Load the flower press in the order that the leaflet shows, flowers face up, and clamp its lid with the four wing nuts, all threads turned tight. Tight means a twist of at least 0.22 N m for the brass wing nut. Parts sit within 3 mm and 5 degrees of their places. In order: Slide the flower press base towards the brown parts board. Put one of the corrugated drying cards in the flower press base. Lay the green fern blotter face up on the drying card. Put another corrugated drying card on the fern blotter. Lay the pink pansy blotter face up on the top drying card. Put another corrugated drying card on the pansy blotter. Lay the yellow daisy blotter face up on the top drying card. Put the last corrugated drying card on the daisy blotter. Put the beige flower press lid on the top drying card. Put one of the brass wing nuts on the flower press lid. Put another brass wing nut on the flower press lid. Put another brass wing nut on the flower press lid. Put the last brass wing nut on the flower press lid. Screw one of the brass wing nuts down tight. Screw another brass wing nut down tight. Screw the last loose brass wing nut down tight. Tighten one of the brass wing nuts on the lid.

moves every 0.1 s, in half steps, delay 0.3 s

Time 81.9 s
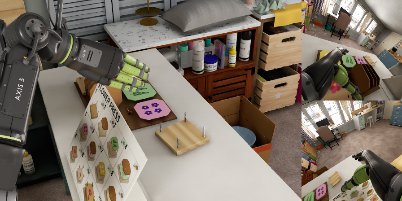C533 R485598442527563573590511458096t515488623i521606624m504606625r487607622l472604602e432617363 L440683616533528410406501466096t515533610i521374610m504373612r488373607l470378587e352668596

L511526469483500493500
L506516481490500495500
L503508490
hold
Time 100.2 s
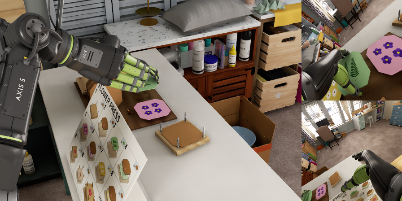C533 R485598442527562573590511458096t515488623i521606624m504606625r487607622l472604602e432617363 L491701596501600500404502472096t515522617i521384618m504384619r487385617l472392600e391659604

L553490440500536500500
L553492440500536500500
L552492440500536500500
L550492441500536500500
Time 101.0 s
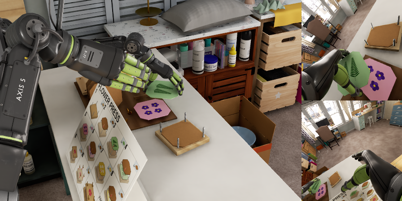C533 R485598441527563573590511458096t515488623i521606624m504606625r487607622l472604602e432617363 L513697570500600500403500525096t515522617i521384618m504384619r487385617l472392600e416659592

L515492427500536500500
L510492425500536500500
L510492425500536500500
L511492427500536500500
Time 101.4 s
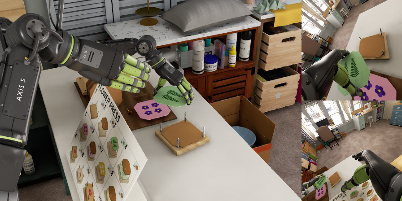C533 R485598441527562573590511458096t515488623i521606624m504606625r487607622l472604602e432617363 L519696552500600500416500554096t515522617i521384618m504384619r487385617l472392600e426657584

L511492427500536500500
L509496427500534500500
L507500432500532500500
L507506445500526500500
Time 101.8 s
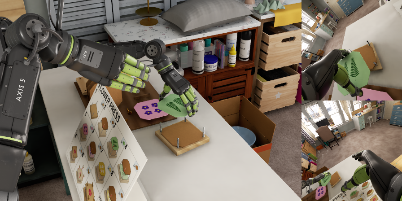C533 R485598441527562573590511458096t515488623i521606624m504606625r487607622l472604602e432617363 L522694538500600500431500572096t515522617i521384618m504384619r487385617l472392600e434655575

L506512460500520500500t498500500i500506502r501502501
L501516477500512500500
L499514492
L497508499
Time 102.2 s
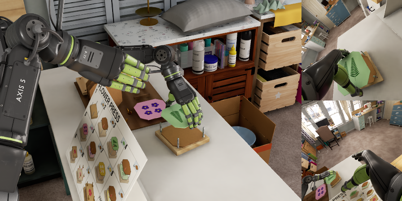C533 R485598441527562573590511458096t515488623i521606624m504606625r487607622l472604602e432617363 L524696525500600500447500585096t514523617i521384618m504384619r488385617l472392600e440652565

L496500501500500500500
Lt501499501
hold
hold
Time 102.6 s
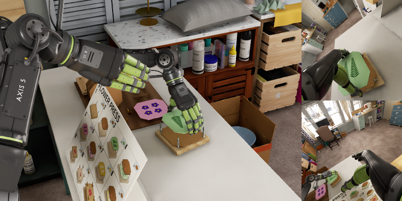C533 R485598441527562573590511458096t515488623i521606624m504606625r487607622l472604602e432617363 L524699524500600500449500586096t514523616i521385618m504385619r488385617l472392600e441652563

hold
L497498503
hold
L497498503
hold
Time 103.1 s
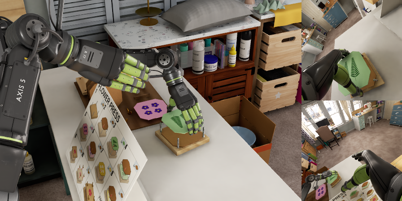C533 R485598441527562573590511458096t515488623i521606624m504606625r487607622l472604602e432617363 L524698524500600500449500586096t515523617i521385618m504385619r488385618l472392600e441652563

hold
L496502501499502498500
L496506501
L494514502497502497500
L494522502494502496500
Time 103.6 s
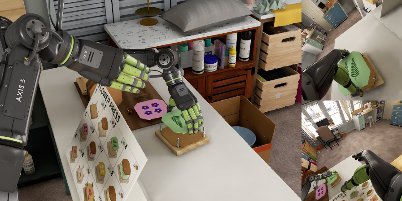C533 R485598441527562573590511458096t515488623i521606624m504606625r487607622l472604602e432617363 L523699524500600500450500586096t515523617i521385618m504385619r488385618l472392600e441653563

L494532502
L496534501499502498500t498499499r500502501
L496532501
L496524501499500498500
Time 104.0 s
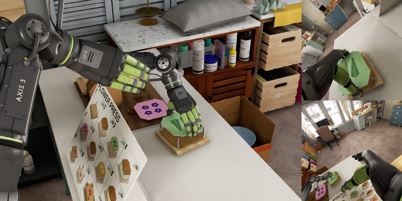C533 R485598441527562573590511458096t515488623i521606624m504606625r487607622l472604602e432617363 L523705524502600497450504587096t515523617i521385618m504385619r488385618l472392600e439655563

L498516501
L499508503
Lt500499501r500503501
hold
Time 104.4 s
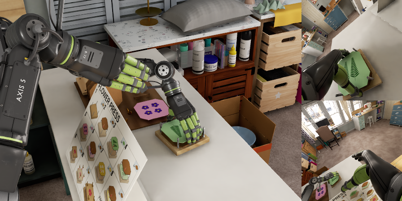C533 R485598441527562573590511458096t515488623i521606624m504606625r487607622l472604602e432617363 L523710524503600497451504587096t514523616i521385618m504385619r488385618l472392600e439657562

hold
L496500501i500502501r500501500
L496502499t499500500i500499500r500499500
Lt498502498i500498498m500498498r500497499l500498498
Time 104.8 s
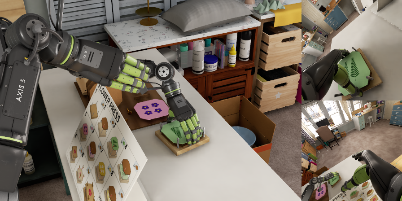C533 R485598441527562573590511458096t515488623i521606624m504606625r487607622l472604602e432617363 L523710524503600497451504587096t515523616i521385618m504385619r488386618l472392600e439657561

L496500501t501504498i500497498m500496498r500497498l500497497
L496500501t499503498i500498498m500497498
Lt500501499i500498498m500497498r500497497l500496497
Lr500495496l500493495
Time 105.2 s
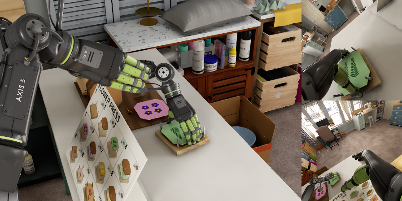C533 R485598441527562573590511458096t515488623i521606624m504606625r487607622l472604602e432617363 L523711524503600497451504587096t514525615i521382617m504383618r488383617l472391598e439657561

Lt501501500i500499499m500498499r500496497
Ll500496496
Li500499500
L498496501t500505497i500494496m500494496r500495496l499495494
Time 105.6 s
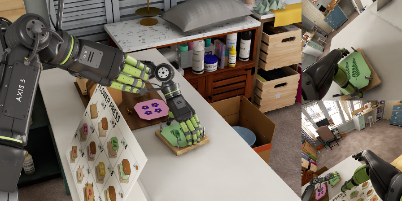C533 R485598441527562573590511458096t515488623i521606624m504606625r487607622l472604602e432617363 L523711524503600497451504587096t514525615i521380615m504380616r488378612l472383593e438658561

L498486501t500505496
L498472501
L497448503t500502498
L496428508498498501500e505476526
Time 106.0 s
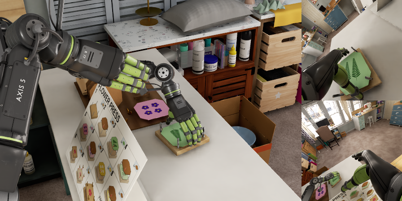C533 R485598441527562573590511458096t515488623i521606624m504606625r487607622l472604602e432617363 L523710524503600497451504587096t515531612i521375612m504375613r488374609l471379588e439657561

L494418519495494504500
L491422535489488506500
L485436556483482506500
L480448572477478508500
